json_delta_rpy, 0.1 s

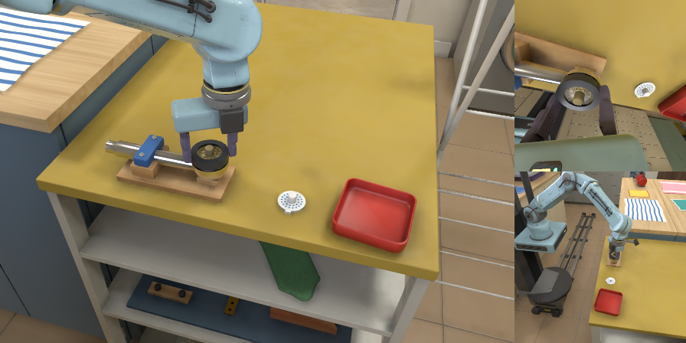R 618 -279 71, -1 -1 -100, 49 -87 0, 57. Base. Camera 103 -461 515, 72 19 -67, 27 -96 2

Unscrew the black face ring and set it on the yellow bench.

{"arm": {"position": {"x": 4.2, "y": 6.0, "z": 0.1}, "rotation": {"roll": 0.0, "pitch": -0.1, "yaw": 13.0}, "grip": 0.66}}
